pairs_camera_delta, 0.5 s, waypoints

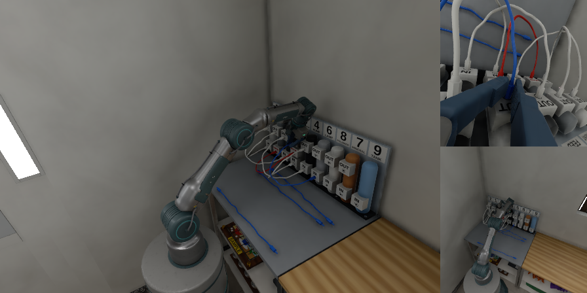R 369 -19 1332, -6 64 77, -43 -71 56, 11. Base. Camera 867, -13 -87 -48

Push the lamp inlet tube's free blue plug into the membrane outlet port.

position x=-1 y=-1 z=-1 rotation rx=+0.0 ry=+0.0 rz=+0.0 grip=+13 | base forward=+0 left=+0 turn_left=+0.0
